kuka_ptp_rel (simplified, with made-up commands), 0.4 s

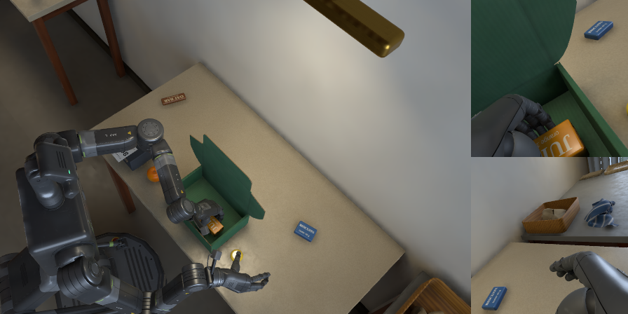R joints 27 15 14 125 10 -87 71, 540 -341 169, 71 42 -57, 50 -86 -1, 96, tips 15 -12 123, 21 106 124, 4 106 125, -13 107 122, -28 104 102. L joints 88 -1 -94 90 46 -92 115, 487 -115 53, 5 -16 -99, -94 -34 0, 42, tips 15 -16 125, 21 -73 125, 4 -73 125, -13 -72 122, -28 -90 109. Torso joints 248. Base. Camera 270 -662 1568, 23 45 -86, 93 -37 6

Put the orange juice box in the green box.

R: PTP_REL {A1 -0.02, A2 0.01, A3 0.03, A4 -0.13, A5 0.03, A6 0.10, A7 -0.03}
L: PTP_REL {A1 -1.33, A2 -0.23, A3 -0.54, A4 -0.73, A5 -1.28, A6 0.64, A7 0.09}
L: GRIP(26.8)
L: SET_ring({ring_x 0.7, ring_y -1.7, ring_z 0.5})
